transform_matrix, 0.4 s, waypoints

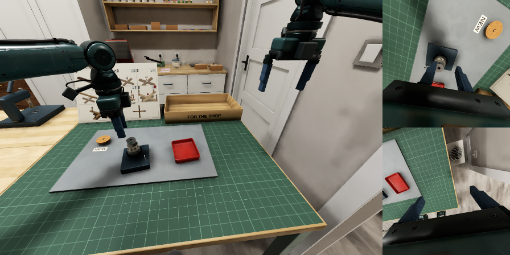R 501 -316 259, 1 0 -100, 0 -100 0, 110. L 507 172 136, 1 -1 -100, 98 20 0, 45. Base. Camera 118 -9 382, 83 -8 -54, -10 -99 0
right matrix: 1.000 -0.001 0.009 0.501 -0.001 -1.000 0.002 -0.316 0.009 -0.002 -1.000 0.259; gripper: 0.110
left matrix: -0.196 0.981 0.005 0.507 0.981 0.196 -0.006 0.172 -0.007 0.004 -1.000 0.136; gripper: 0.045
base: 0.000 0.000 0.000

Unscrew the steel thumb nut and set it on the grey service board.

right matrix: 1.000 -0.001 0.009 0.501 -0.001 -1.000 0.002 -0.317 0.009 -0.002 -1.000 0.259
left matrix: -0.196 0.981 0.004 0.495 0.981 0.196 -0.006 0.150 -0.006 0.003 -1.000 0.107; gripper: 0.038
